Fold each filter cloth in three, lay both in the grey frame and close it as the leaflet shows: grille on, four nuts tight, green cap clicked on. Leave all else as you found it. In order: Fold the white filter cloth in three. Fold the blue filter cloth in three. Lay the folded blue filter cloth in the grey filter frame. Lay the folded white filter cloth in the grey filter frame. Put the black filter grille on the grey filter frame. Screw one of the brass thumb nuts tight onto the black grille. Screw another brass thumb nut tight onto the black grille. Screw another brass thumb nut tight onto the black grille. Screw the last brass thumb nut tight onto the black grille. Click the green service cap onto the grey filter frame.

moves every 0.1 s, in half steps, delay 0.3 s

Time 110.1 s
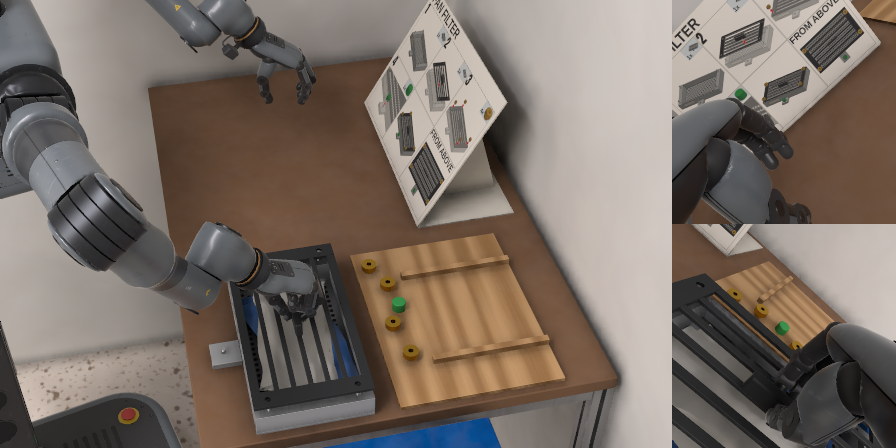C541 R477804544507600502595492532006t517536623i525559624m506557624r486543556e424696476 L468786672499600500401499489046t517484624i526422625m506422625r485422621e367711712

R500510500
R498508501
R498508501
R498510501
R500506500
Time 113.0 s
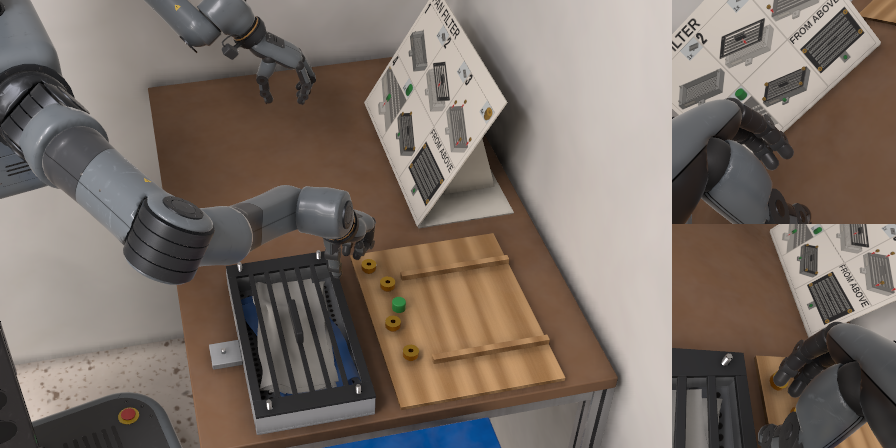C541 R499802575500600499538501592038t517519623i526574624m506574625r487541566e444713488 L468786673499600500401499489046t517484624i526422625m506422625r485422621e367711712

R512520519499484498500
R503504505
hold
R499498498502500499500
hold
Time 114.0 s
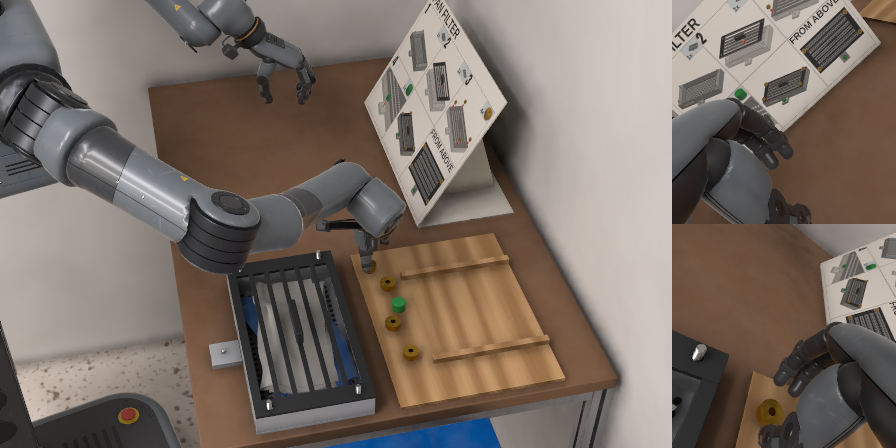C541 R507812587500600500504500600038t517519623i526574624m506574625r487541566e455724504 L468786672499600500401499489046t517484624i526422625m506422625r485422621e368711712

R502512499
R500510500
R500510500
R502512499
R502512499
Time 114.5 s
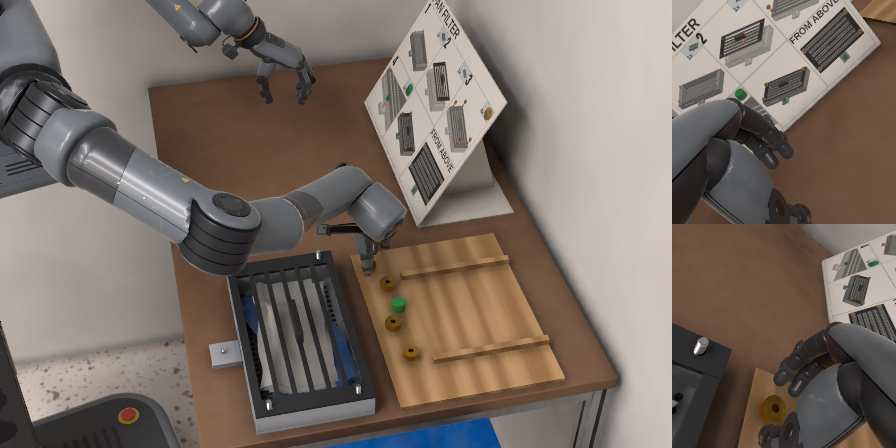C541 R508814587500600500504500600038t517519623i526574624m506574625r487541566e455726505 L468786672499600500401499489046t517484624i526422625m506422625r485422621e368711712

R500512500
R500510500
R500510500
R500510500
R500512500
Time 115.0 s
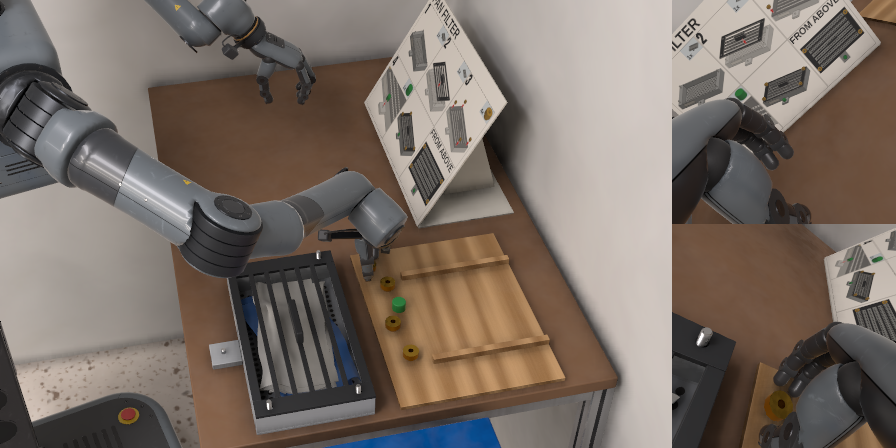C541 R508817587500600500505500600038t517519623i526574624m506574625r487541566e455728506 L468786673499600500401499489046t517484624i526422625m506422625r485422621e367711712

R500500500
Rt499501500m500501500
hold
hold
hold
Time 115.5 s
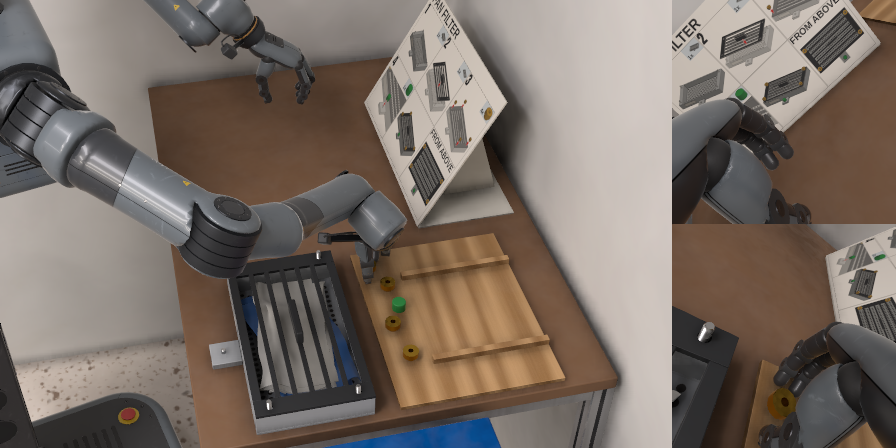C541 R508818587501600500505500600038t517519623i526574624m506574624r487541566e455729506 L468786673499600500401499489046t517484624i526422625m506422625r485422621e367711712

hold
R501500502t500504500i500496500m500496500
R502498503m500495500
R500498504t500504500i500496500m500495500
Rt500504500i500496500m500495500
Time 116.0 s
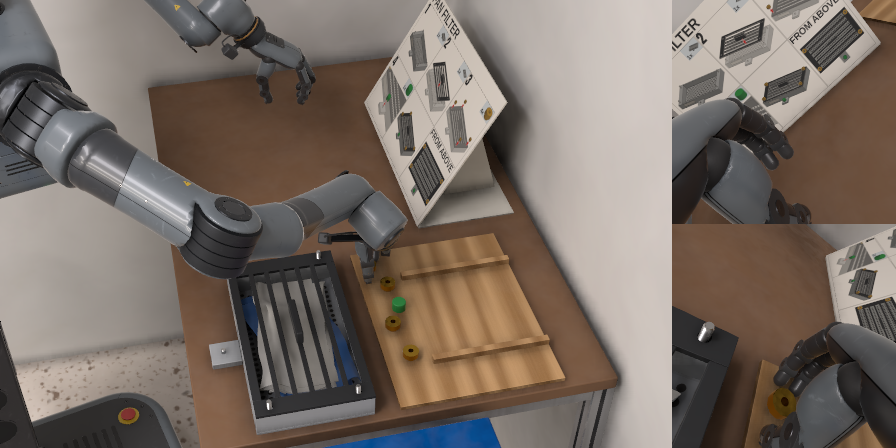C541 R508818587501600500505500600038t517519623i526574624m506574624r487541566e455728506 L468786672499600500401499489046t517484624i526422625m506422625r485422621e368711712

Ri500496500m500495500
R500500500t500504500i500496500m500495500
Rt500504500i500496500m500495500
Rt500504500i500496500m500495500
Rt500499500i500501500m500495500
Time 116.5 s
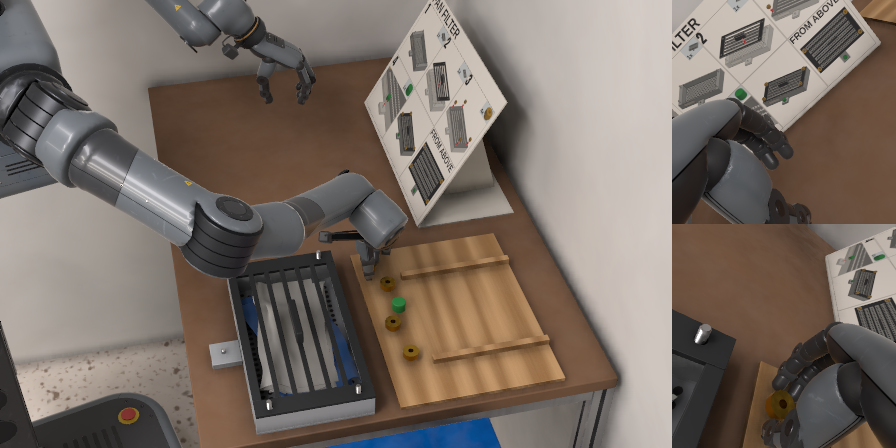C541 R508818588500600500505500600026t517525623i525567624m506567624r487541566e455729507 L468786673499600500401499489046t517484624i526422625m506422625r485422621e367711712

Rt500503499i500498499m500499499
Rt501511497i500495499m500497498r500500498
R500496500t501514496i499494498m500496497r500500497
R500474500500496500500t501511498i500495499m500496498
R500446500500494500500t501511497i500494498m500495498r500500497
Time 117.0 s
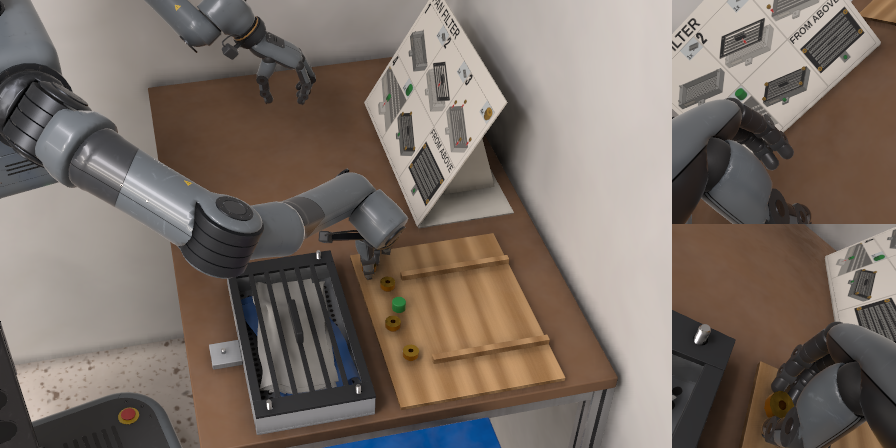C541 R508818588500600500505500600021t517526624i525565624m506562625r487541566e455729507 L468786673499600500401499489046t517484624i526422625m506422625r485422621e367711712

R497422499500490500500t502512497r500500497
R491412501501482502500i499493498
R483430499499452503500t502514496i499492498m500493497r500500497
R474460500498420501500t502516496i499491498e521500534
R464486503500402500500t502517495m500492497r500501497e527512551
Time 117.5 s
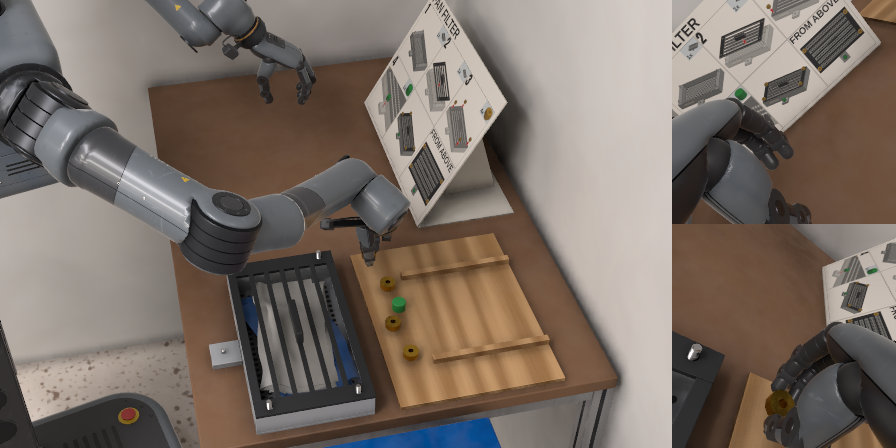C541 R508808588501600500500500600018t517529623i525565624m506562624r487541562e455724504 L468786673499600500401499489046t517484624i526422625m506422625r485422621e367711712

R463496504501396502500e529514562
R457500503499394503500i499490497r500501498
R456498501498396501500
R458500500500398500500
R461502501498402501500
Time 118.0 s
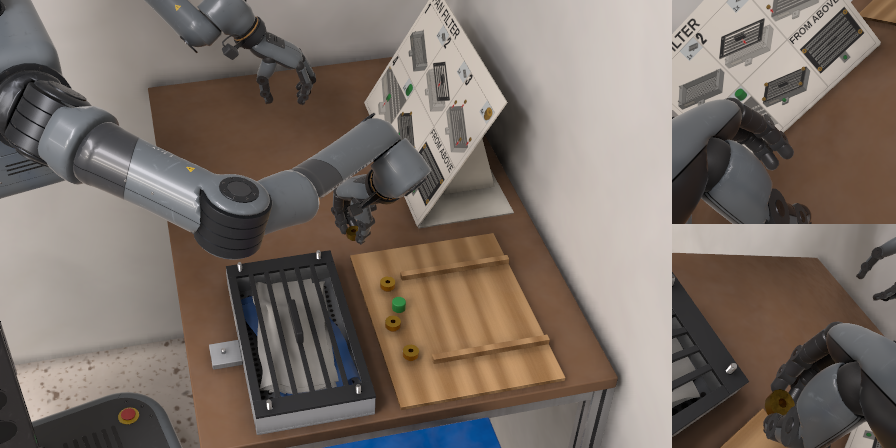C541 R500798588501600500435500576018t517529623i525565625m506562624r487542558e460723512 L468786672499600500401499489046t517484624i526422625m506422625r485422621e368711712

R462506503498412501500e512502546
R462508503498424501500e508498532
R468508501498440501500
R475508501498456501500
R486504500500476500500
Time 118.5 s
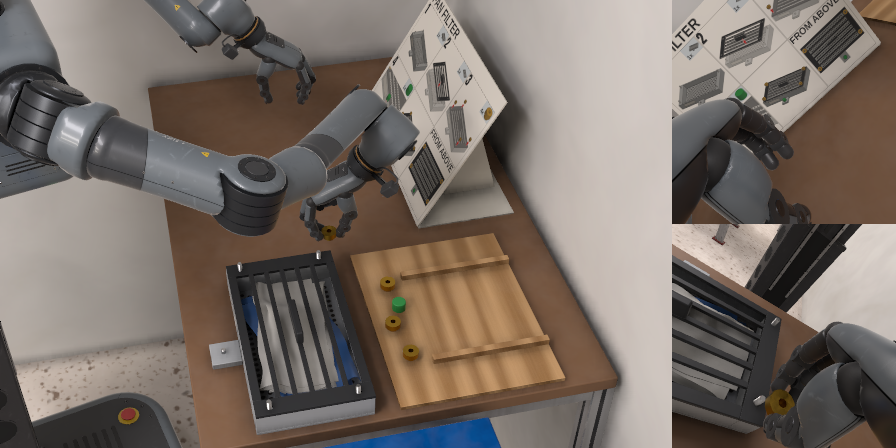C541 R489798588500600501400500496018t517529623i525564625m506561624r487542557e464726526 L468786673499600500401499489046t517484624i526422625m506422625r485422621e367711712

R494502499500492500500
hold
hold
R507514496
R511528491
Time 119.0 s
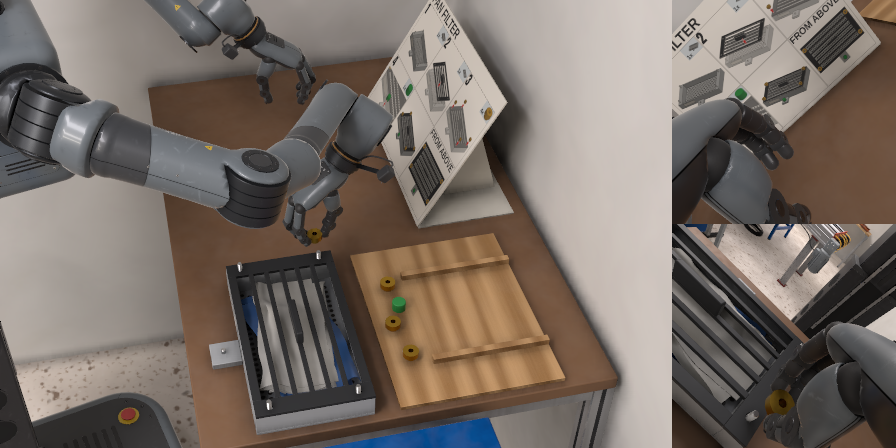C541 R484800588500600500407500462018t517529623i525564625m506561624r487542557e464726529 L468786673499600500401499489046t517484624i526422625m506422625r485422621e368711712

R509522492
hold
hold
hold
R498502501
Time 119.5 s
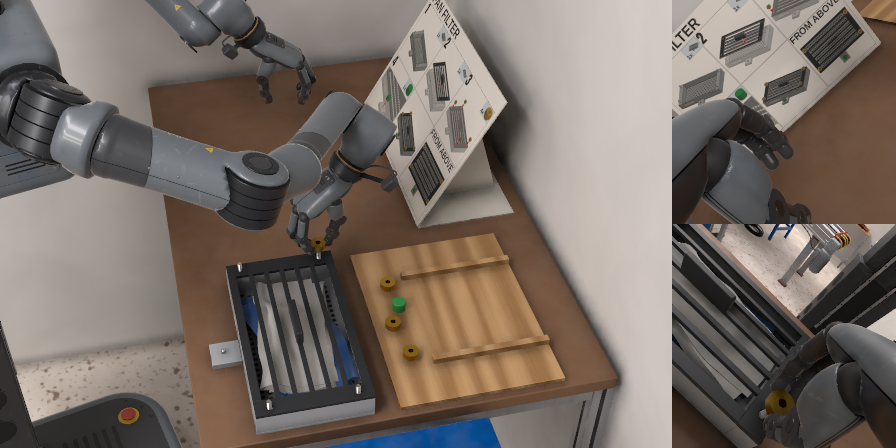C541 R486804587500600500407500462018t517529623i525564625m506561624r487542557e464728530 L468786673499600500401499489046t517484624i526422625m506422625r485422621e368711712

R500508500
R499512498
R499512498
R498510501
R498514501
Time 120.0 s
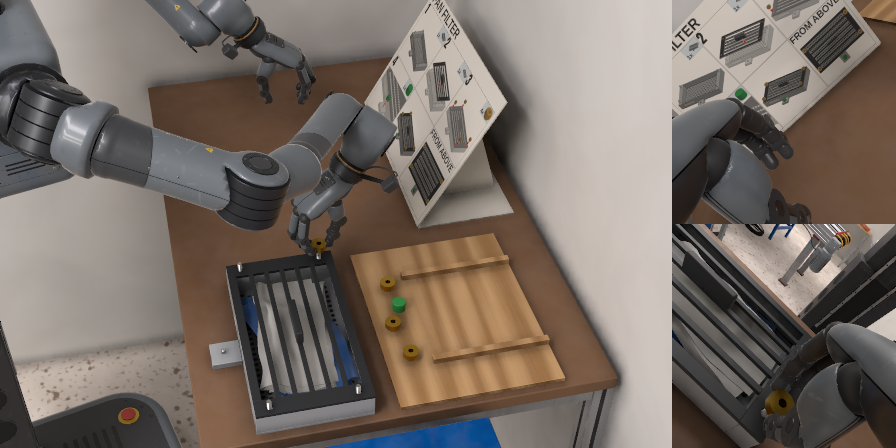C541 R486805587500600500407500462018t517529623i525564625m506561624r487542557e464728530 L468786673499600500401499489046t517484624i526422625m506422625r485422621e367711712

R500498500m500494498r500501500
hold
hold
hold
hold
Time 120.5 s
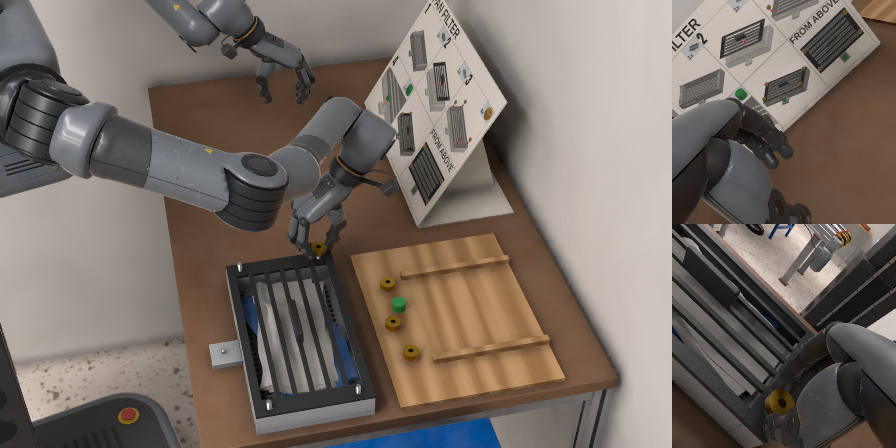C541 R486806587500600500407500462017t517529623i525564625m506561624r487542557e464729530 L468786673499600500401499489046t517484624i526422625m506422625r485422621e367711712

hold
R498504501
R498508501
R498512501
R500500500
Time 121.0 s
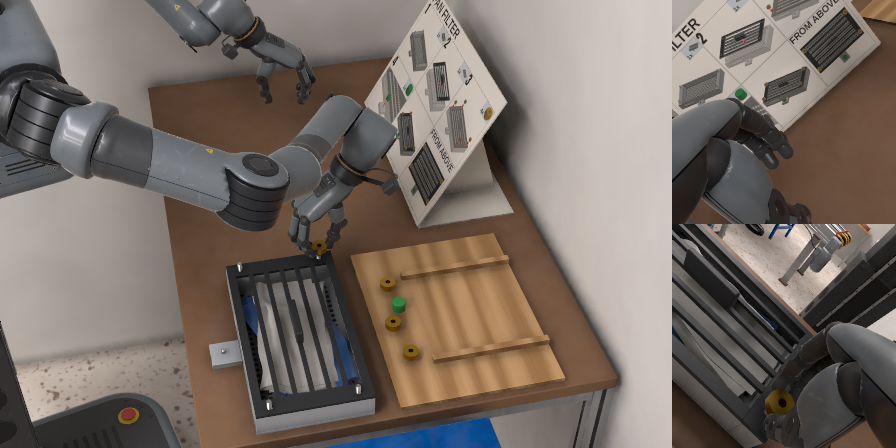C541 R486805587500600500407500462017t517529623i525564625m506562624r486543557e464729530 L468786673499600500401499489046t517484624i526422625m506422625r485422621e368711712

hold
hold
R500500500
hold
hold
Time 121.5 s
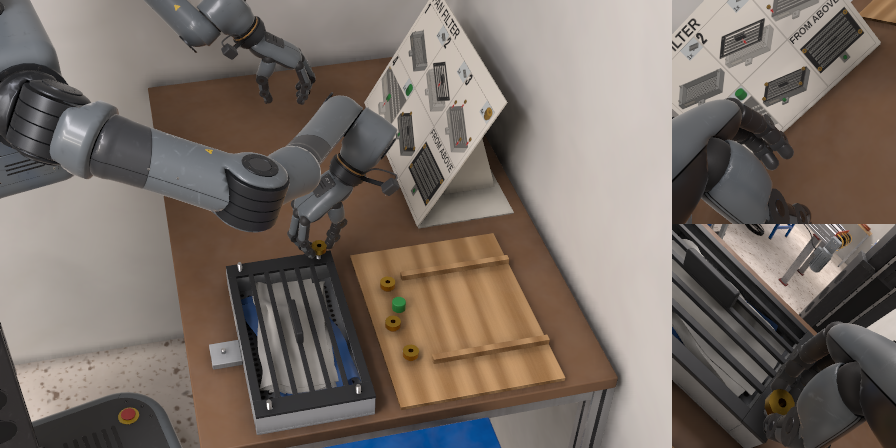C541 R486806587500600500407500462017t517529623i525564625m506562624r486543557e464729530 L468786673499600500401499489046t517484624i526422625m506422625r485422621e367711712

hold
R500502500
R500504500
R500506500
hold
